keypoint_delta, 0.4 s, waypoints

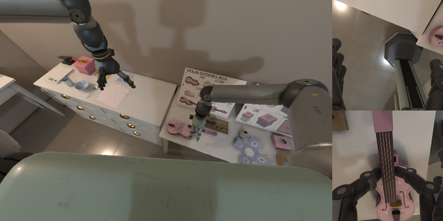R 203 704 279, 6 99 -9, -33 -7 -94, 12, tips 0 -15 144, 23 78 145, 0 14 146, -23 80 145. L -237 404 385, 0 100 0, 100 0 -6, 126, tips 0 76 145, 23 -74 147, 0 -74 147, -23 -74 147. Base. Camera 797, 0 86 51, 100 0 0

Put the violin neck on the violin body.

R498510488496500488503502510t500513495i500500500m500476489r500500500 L500500500500500500500500500 B500500500
